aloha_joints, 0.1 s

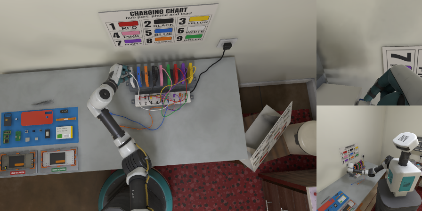R joints 29 23 71 -32 -74 10, 508 -561 1008, -30 -64 -71, 87 -48 7, 0, tips 16 36 125, 16 57 125, 7 45 63, -10 43 55, -22 42 50. Torso joints 430. Base. Camera 166 -430 2091, 13 -11 -99, -70 -71 -1
[0.506, 0.396, 1.239, -0.555, -1.286, 0.179, 0.00, 0.016, 0.036, 0.125, 0.016, 0.057, 0.125, 0.007, 0.045, 0.063, -0.010, 0.043, 0.055, -0.022, 0.042, 0.050, 0.430, 0.000, 0.000, 0.000]

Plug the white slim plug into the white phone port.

[0.494, 0.401, 1.242, -0.547, -1.275, 0.180, 0.00, 0.023, 0.074, 0.104, 0.024, 0.021, 0.103, 0.007, 0.045, 0.063, -0.010, 0.043, 0.055, -0.022, 0.042, 0.050, 0.430, 0.000, 0.000, 0.000]
